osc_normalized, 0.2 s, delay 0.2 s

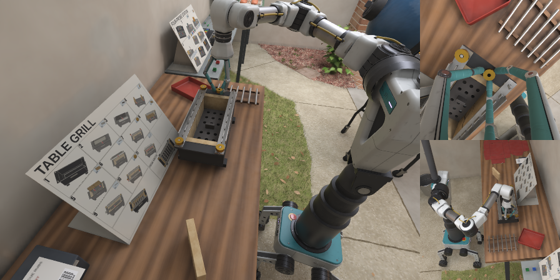R 576 -178 988, 0 0 -100, -97 -25 0, 26, tips 0 -21 199, 16 9 198, -17 8 198. Base. Camera 362 583 1462, 22 -68 -70, -94 -34 3

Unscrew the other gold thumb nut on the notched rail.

[0.000, 0.000, 0.000, 0.000, 0.000, 0.000, 0.48, 0.000, 0.010, 0.006, 0.008, 0.006, 0.011, -0.004, 0.001, 0.006, 0.000, 0.000, 0.000]
